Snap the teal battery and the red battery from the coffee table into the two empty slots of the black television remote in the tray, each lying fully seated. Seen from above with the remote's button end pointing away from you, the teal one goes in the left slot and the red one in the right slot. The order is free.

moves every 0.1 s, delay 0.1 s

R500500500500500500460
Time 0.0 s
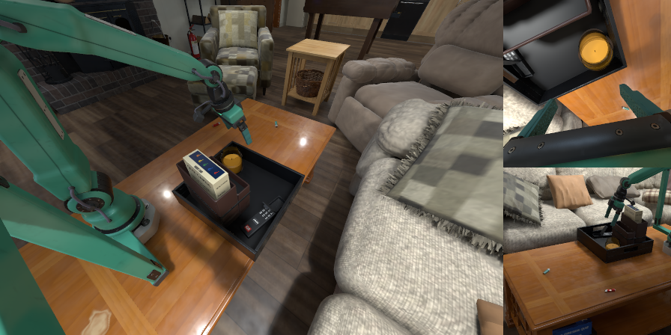C548 R490593373526595518437503577110

R496502507501500500460
R491504519501500501460
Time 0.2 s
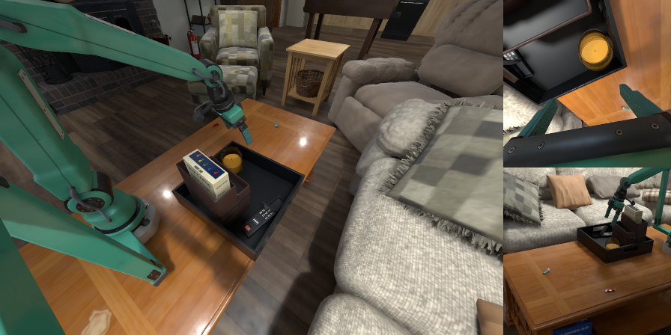C548 R490593373526595518437503577100

R483507534502499502460
R477510547503499503462
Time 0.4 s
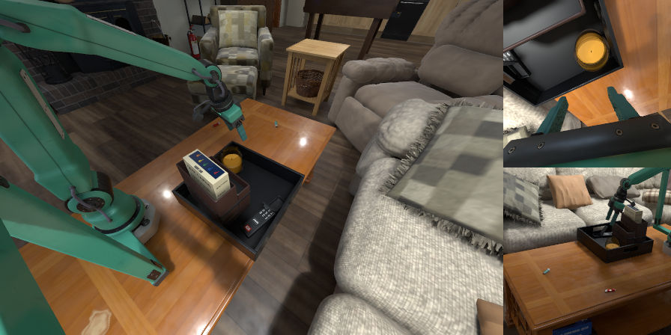C548 R488594376525595519436501577070

R472513555504499503500
R470514559504499503500
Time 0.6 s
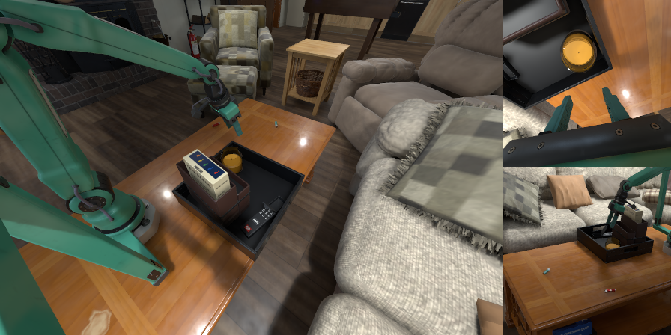C548 R484596384523595521436499577043

R469515561504499503500
R469516561503499504500
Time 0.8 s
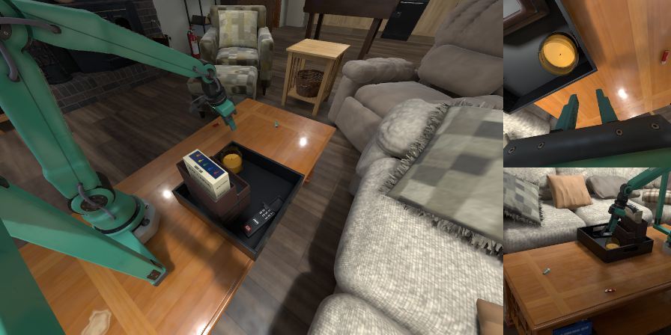C548 R479598394522595523436496576032

R469517561503499504500
R469518561503499504500
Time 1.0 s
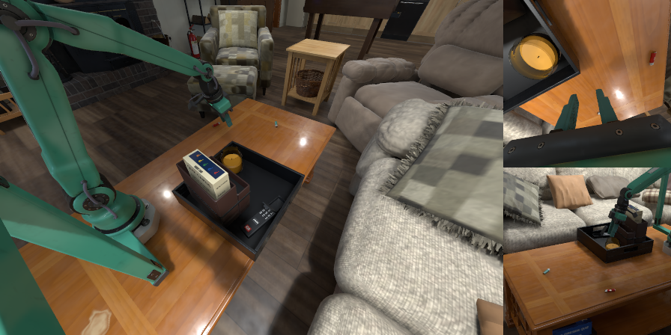C548 R474601404519595524435494576032

R468519561503499503500
R469521560503499503500
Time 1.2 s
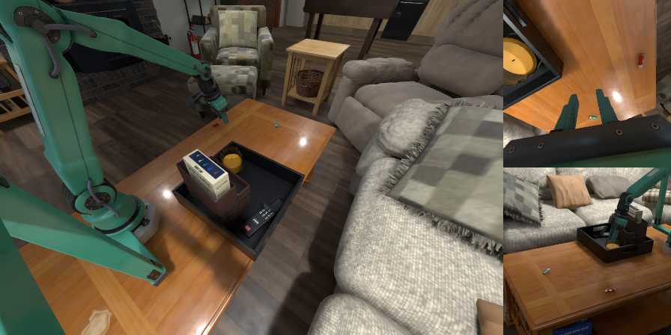C548 R469604414517595526435491576032

R469523559502499503500
R470524558502499503500
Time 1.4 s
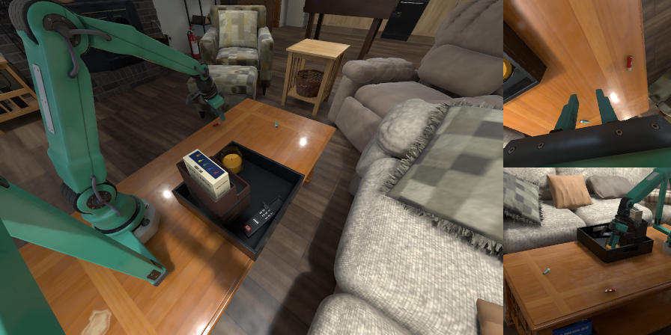C548 R464608424516595527435489575032

R470526557501499503500
R471529556501499503500
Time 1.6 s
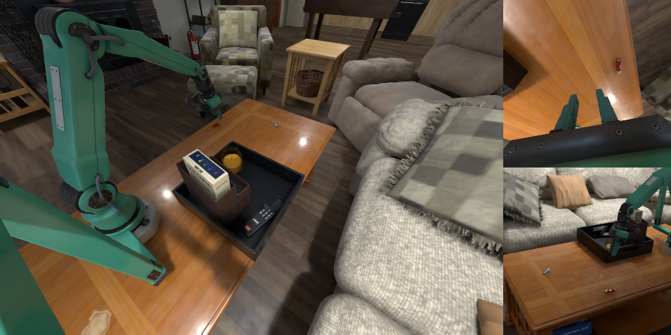C548 R459612434514595528435487575032

R472532552499499504500
R474534548496500504500
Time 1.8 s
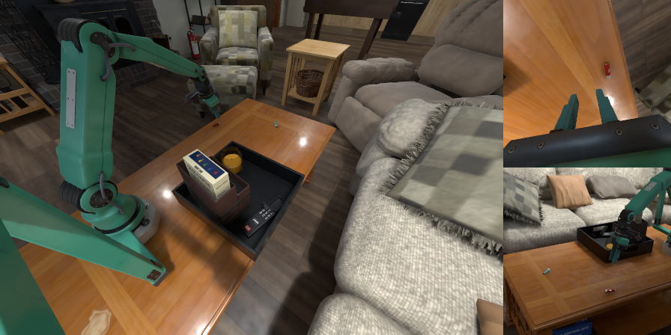C548 R454617443512595528435486574032

R478531539495500504500
R483527530496500503500
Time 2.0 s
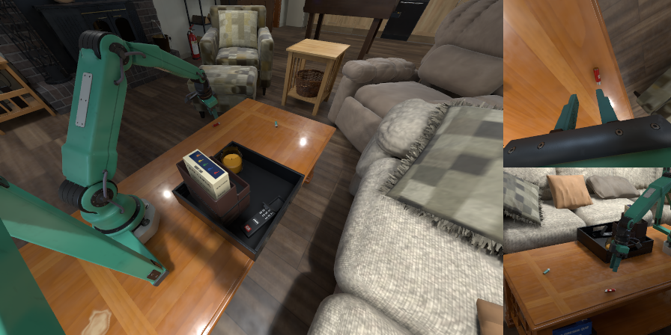C548 R449623451509596525435486575032

R489519519
hold
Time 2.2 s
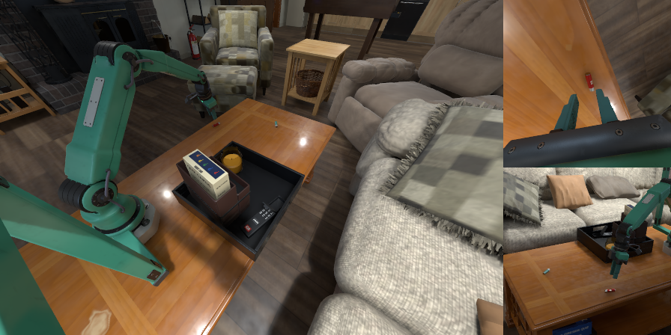C548 R447627456508597523435487575032

hold
hold
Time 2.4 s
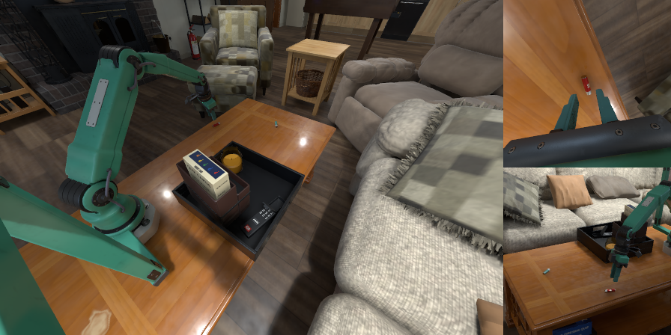C548 R446629458507597523435487575032

hold
R504510506495499501500
R507520511490498503500
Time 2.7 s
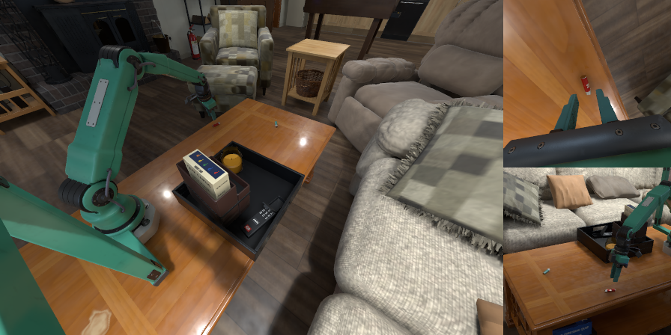C548 R446629458507597523435487575032

R508528511486498504500
R505529508485498505500
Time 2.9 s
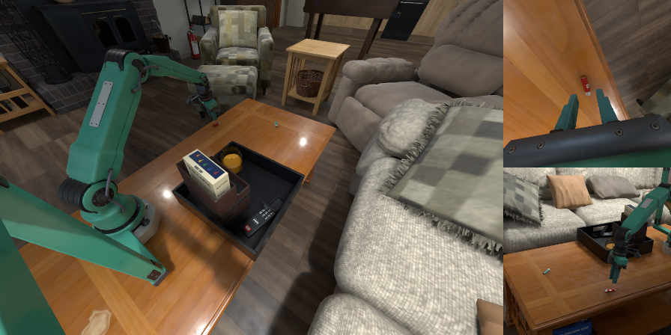C548 R447632459506598518435490575032

R502527503487498504500
R500523500490498503500
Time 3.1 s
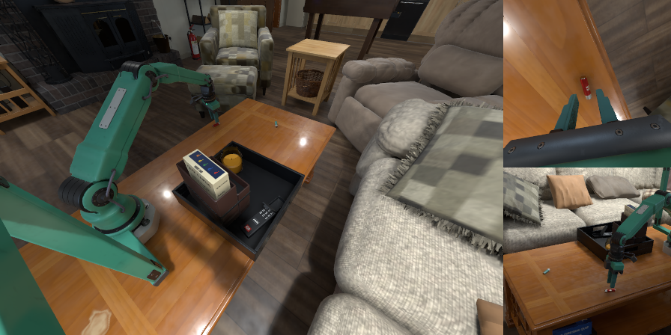C548 R448637461503599510434495575032

R500517499494499502500
R500512499
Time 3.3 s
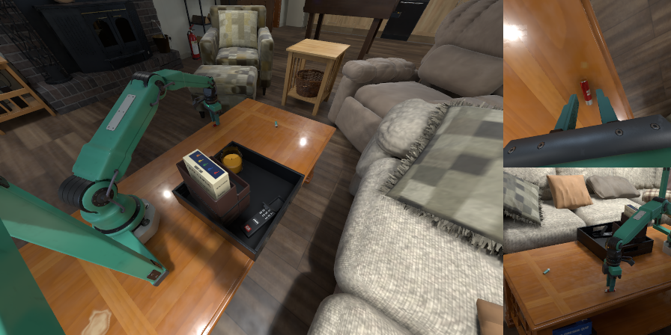C548 R448641461501600503433499574032

R500507500
hold
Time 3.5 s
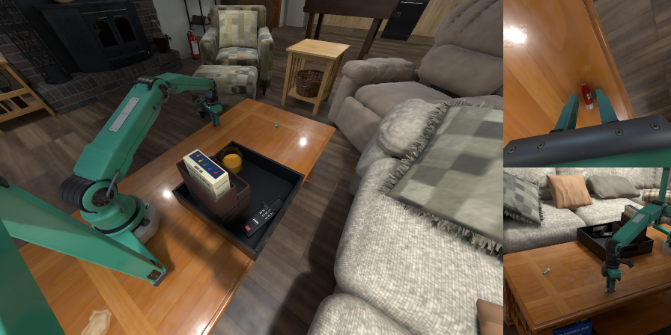C548 R448643461500600500433500574032

hold
R500501500500500500468
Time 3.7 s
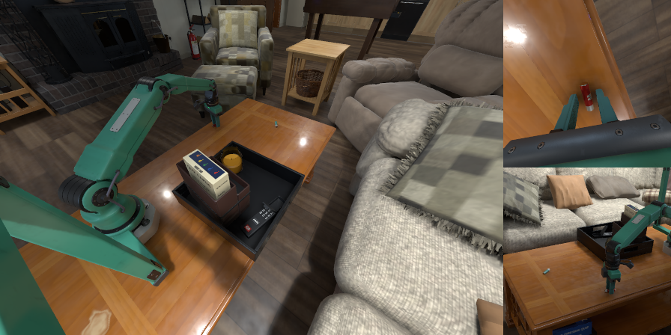C548 R448644461500600500433500574032

hold
hold
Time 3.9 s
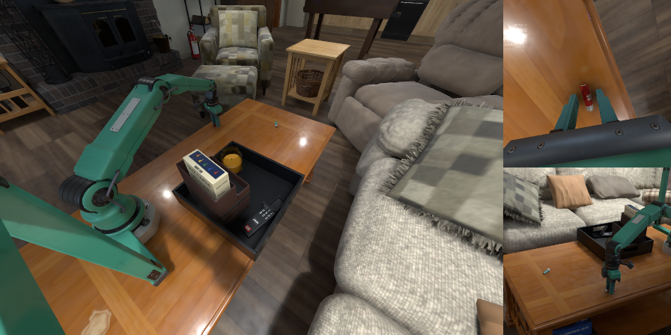C548 R448644461500600500433500574029

hold
hold
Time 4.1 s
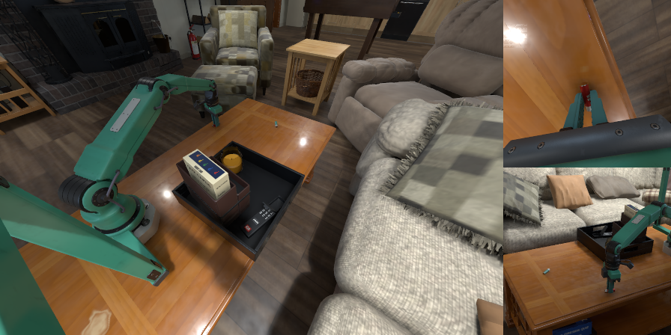C548 R448644461500600500433500574013

hold
R501487499501500500500
R502474498502500499500
R507461492507500498500
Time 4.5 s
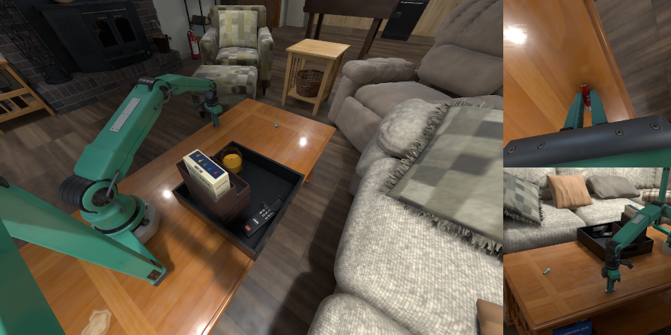C548 R448644461500600500433500574013

R512457485511500496500
R517458478515500494500
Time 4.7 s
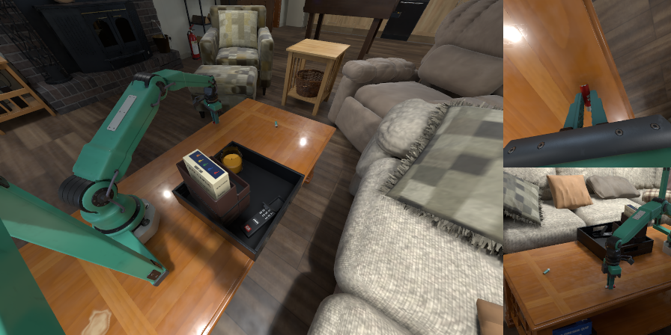C548 R449638460501600503433499574013

R521463472516500493500
R525468467518500491500
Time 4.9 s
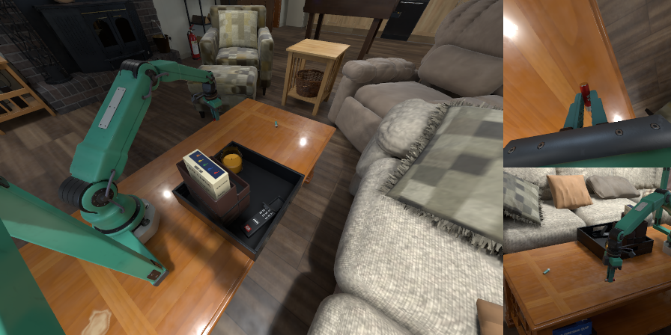C548 R451630457504599511433494574013

R529472462519500490500
R532475458519501488500
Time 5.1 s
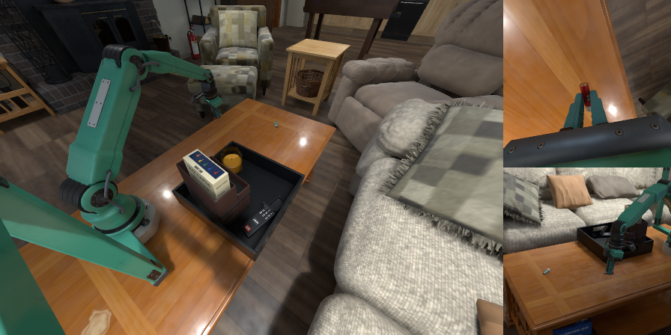C548 R455624452509597522432490573013

R533478455519501487500
R534480453518501485500
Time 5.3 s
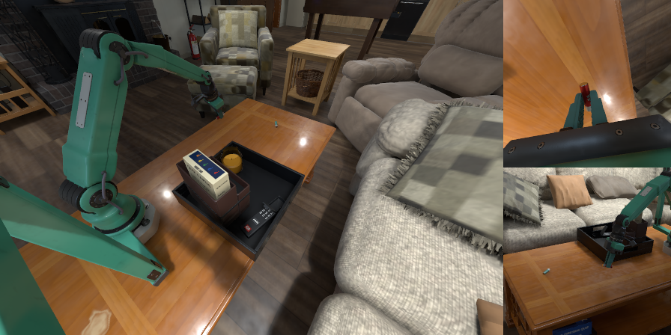C548 R461620445515593533432486572013

R535482452517501484500
R537484449514502484500
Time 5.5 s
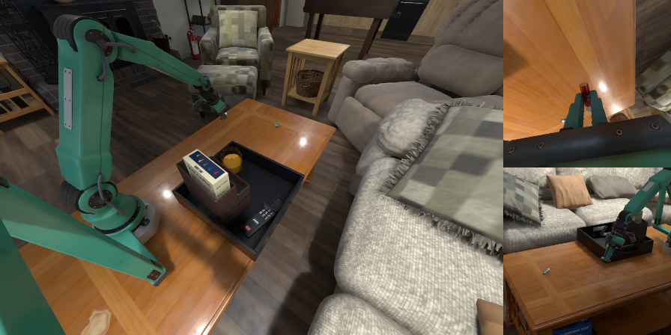C548 R466616438523587543431483570013

R539486446510503484500
R540488442505503486500
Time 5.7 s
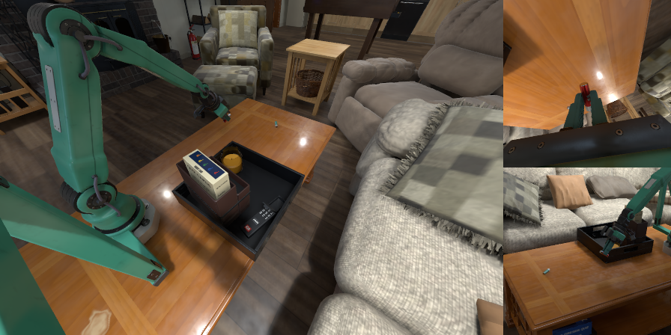C548 R472613429531580551430483569013

R540490440500504488500
R540492438496504491500
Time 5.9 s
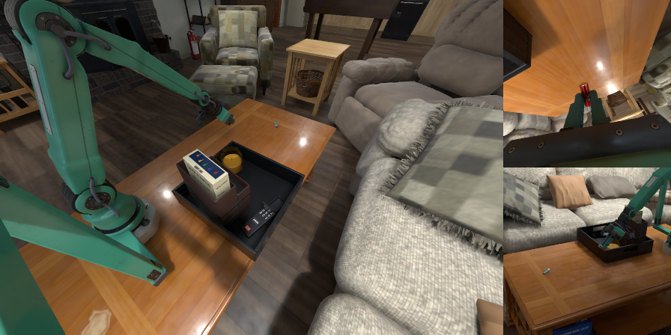C548 R479611420539575554430486570013

R540494438494505492500
R540495437491505494500
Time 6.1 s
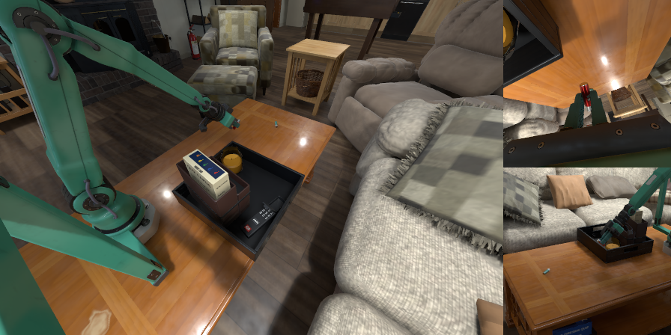C548 R485610410545573552431492572013

R540498436489504496500
R538499436486504501500
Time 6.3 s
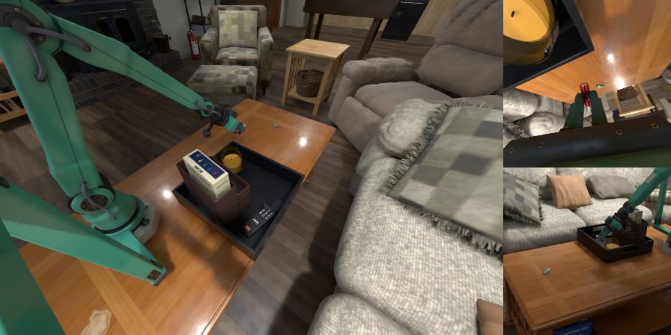C548 R492609400549573548433497574013

R535502437483504506500
R533503440482503511500
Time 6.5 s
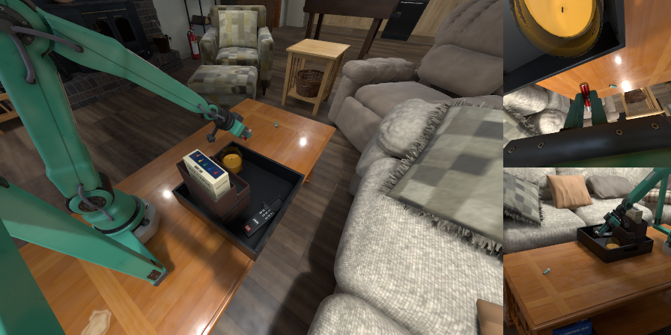C548 R498608389551576541434504575013

R531504441481502514500
R530505442482502517500
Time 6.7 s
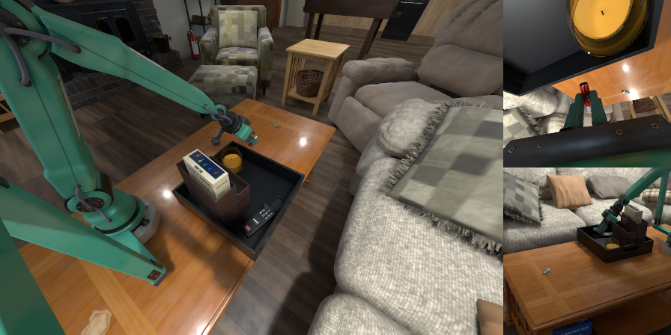C548 R504609379548582532435508576013

R528505442484502518500
R528506443486502519500
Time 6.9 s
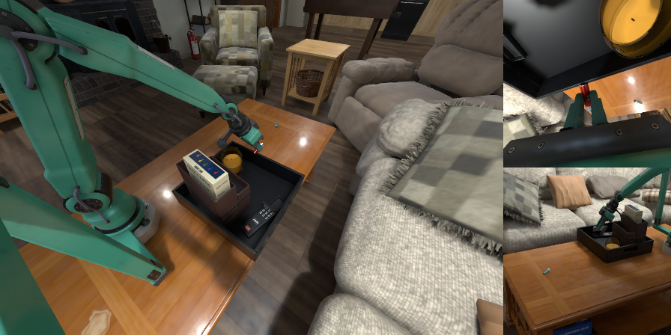C548 R509610369540589522435511575013

R527507443487501520500
R527508444489500521500
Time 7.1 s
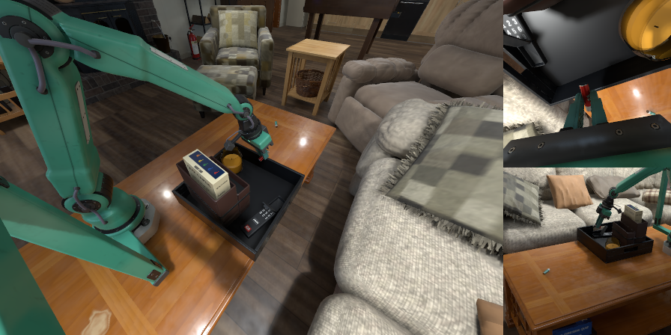C548 R514611360530594513435510575013

R527510445491500521500
R525511449493500518500
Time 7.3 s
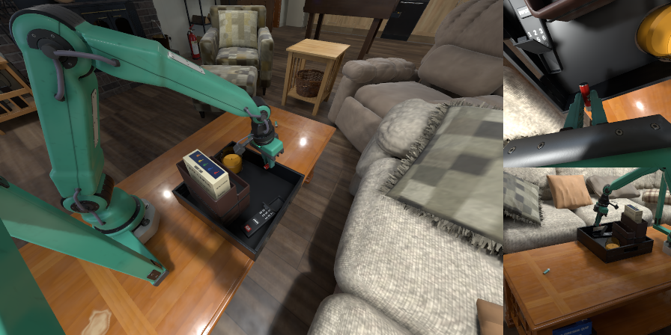C548 R518612351518598506434507575013

R521511458496500513500
R515510470498500507500
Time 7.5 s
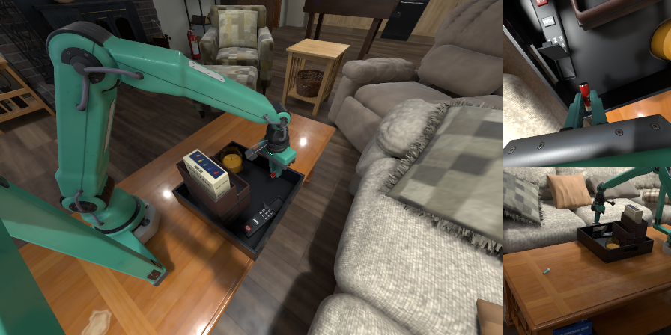C548 R523614341506600502433503575013

R508506484
hold
